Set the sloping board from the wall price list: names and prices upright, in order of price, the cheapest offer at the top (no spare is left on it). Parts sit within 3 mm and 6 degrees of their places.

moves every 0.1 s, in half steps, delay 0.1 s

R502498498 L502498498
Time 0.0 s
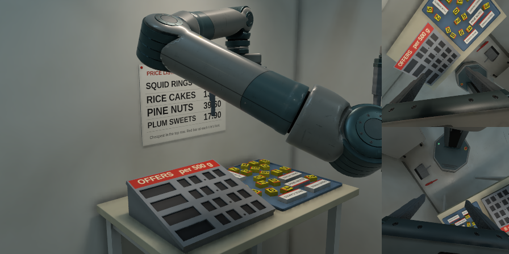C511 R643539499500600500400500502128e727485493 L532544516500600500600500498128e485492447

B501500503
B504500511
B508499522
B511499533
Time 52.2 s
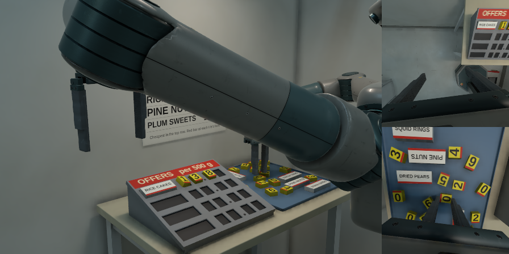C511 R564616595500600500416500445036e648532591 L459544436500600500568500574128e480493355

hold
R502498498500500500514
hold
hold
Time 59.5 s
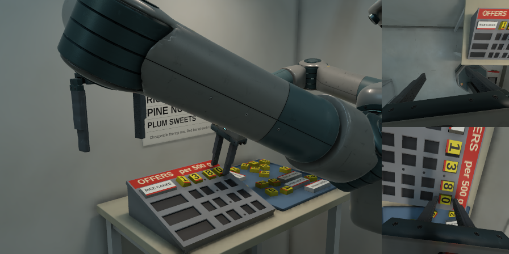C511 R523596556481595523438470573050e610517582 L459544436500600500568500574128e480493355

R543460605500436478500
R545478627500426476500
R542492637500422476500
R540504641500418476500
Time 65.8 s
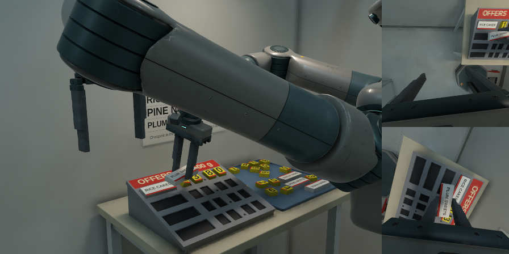C511 R488590507484596521428474564039e564510543 L459544436500600500568500574128e480492355

R468570483499530514500
R482558500
R490538505
hold
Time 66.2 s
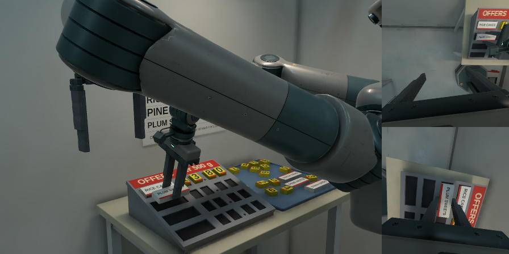C511 R483599503481595524440470574039e560515539 L459544436500600500568500574128e480492355

R500508502
hold
hold
hold
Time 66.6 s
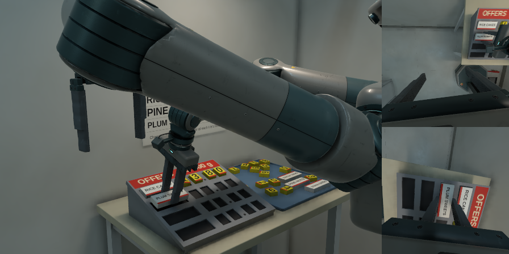C511 R482602503481595524441469575039e560517539 L459544436500600500568500574128e480492355

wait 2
R504500502
R504502502
R504506504
R502510504
R500512504
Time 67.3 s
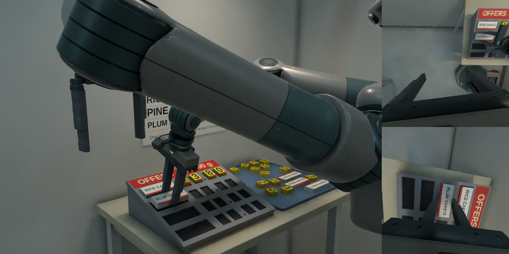C511 R482603504481595524441469575039e560518539 L459544436500600500568500574128e480492355

R500514504500500502500
R500512504
hold
hold
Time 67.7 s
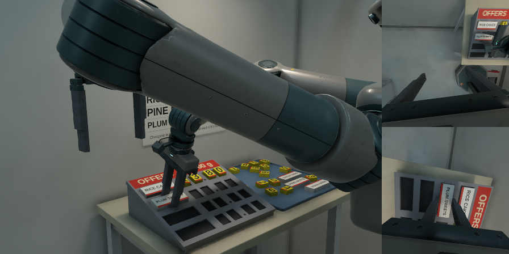C511 R482605504480595524441469575039e559519540 L459544436500600500568500574128e480492355

hold
R502500500500500500510
R502500500500500500508
hold
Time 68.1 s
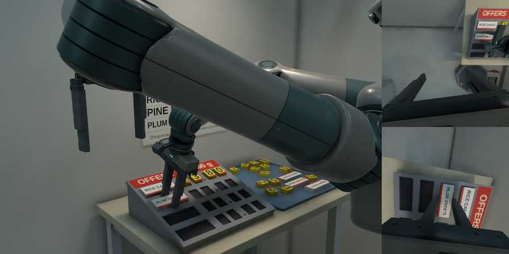C511 R482606504481595524441469575048e559519540 L459544436500600500568500574128e480492355

R502498500
R504494500
R506480498
R514464501498504502500
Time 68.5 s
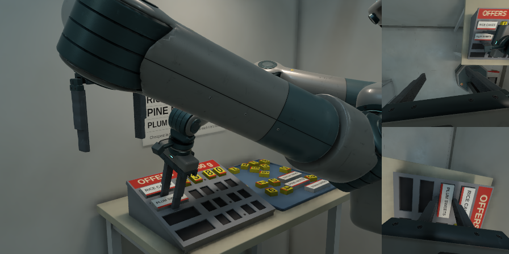C511 R482606504481595524441469575047e559519540 L459544436500600500568500574128e480492355

R528452518496514504500
R546446544493528507500e540462545
R563450579489544509500e562466573
R575458608485558509500e582468591
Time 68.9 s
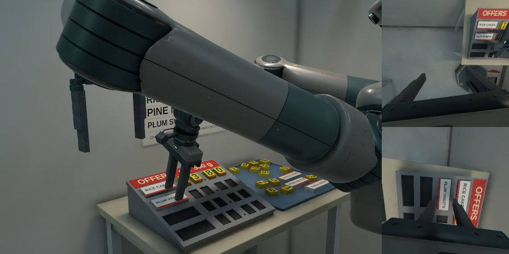C511 R487598509480595524452470582047e565513546 L459544436500600500568500573128e480492355

R583468627481568512500
R586476637481572512500
R588480641481574512500
R588484643481574510500
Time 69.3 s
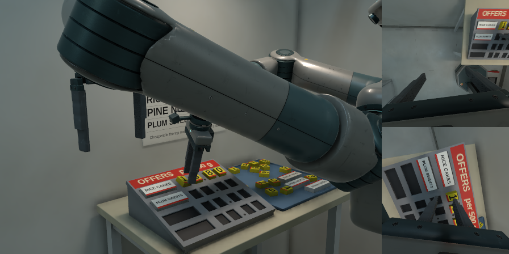C511 R498594527482596521482476595047e577511558 L459544436500600500568500574128e480492355

R588484643483574509500
R588486645483574509500
R588486645485576509500e616504569
R588486645485576509500e615504561
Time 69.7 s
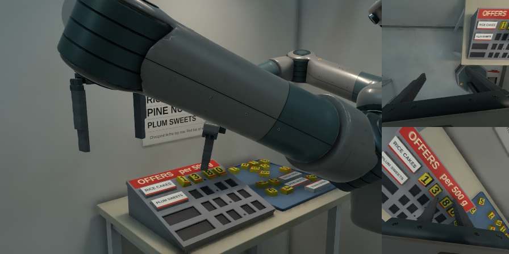C511 R513592552484597518527487595047e600511575 L459544436500600500568500574128e480493355

R588484643485576507500e611504551
R588484643485576507500e608508545
R588484645487576507500
R588484645487576507500
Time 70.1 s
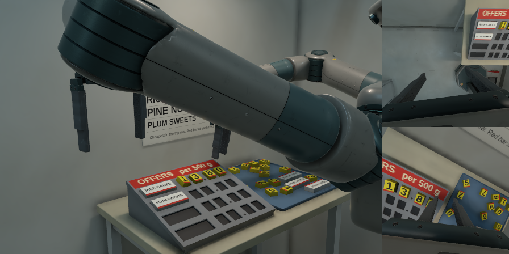C511 R526590575487598515564496577047e618512583 L459544436500600500568500574128e480493355

R588484645487574507500
R588484645487576507500
R588486643486576505500e574508516
R588486645488576505500e563508513
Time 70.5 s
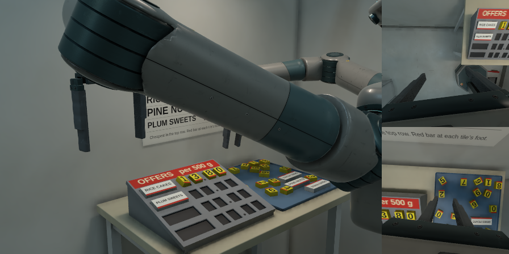C511 R540587597489599513589504545047e632514587 L459544436500600500568500574128e480493355

R588484643488576505500
R588486643490576505500
R588496643490576503500
R586512641490576503500
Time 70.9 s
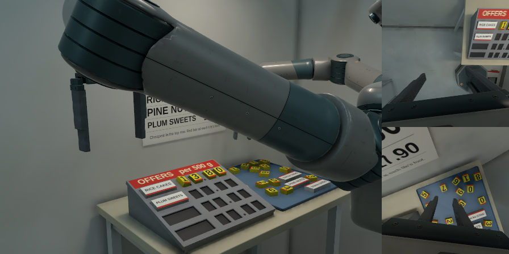C511 R553586620491599510600508505047e641516588 L459544436500600500568500574128e480493355

R581542632490576503500
R572574614492576503500
R555602586492576501500
R537618557494576501500
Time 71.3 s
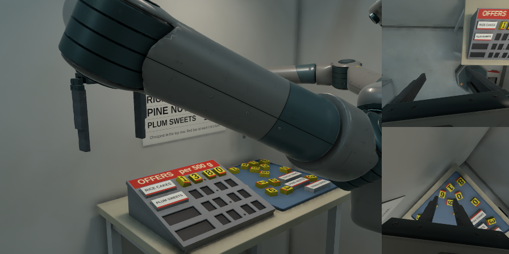C511 R564595638494600507593508464047e642523590 L459544436500600500568500574128e480493355

R521616530494576501500e468552505
R509602511494574501500
R504576502494566501500
R504554498496552500500
